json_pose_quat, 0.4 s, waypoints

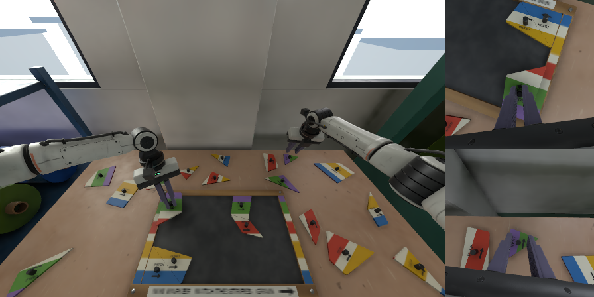R 703 -349 60, 37 -5 -93, -13 -99 0, 32. L 422 190 56, -23 -13 -96, -46 89 -1, 12. Base. Head 0 42. Camera 154 0 566, 74 0 -67, 0 -100 0
{"right": {"position": [0.703, -0.349, 0.060], "rotation": [0.015, 0.980, -0.065, 0.190], "gripper": 0.032}, "left": {"position": [0.422, 0.190, 0.056], "rotation": [0.129, 0.236, -0.963, 0.035], "gripper": 0.012}, "base": [0.000, 0.000, 0.000], "head": [0.001, 0.733]}

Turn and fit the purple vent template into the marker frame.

{"right": {"position": [0.703, -0.348, 0.032], "rotation": [0.012, 0.979, -0.062, 0.193]}, "left": {"position": [0.422, 0.188, 0.034], "rotation": [0.128, 0.236, -0.963, 0.030], "gripper": 0.000}}
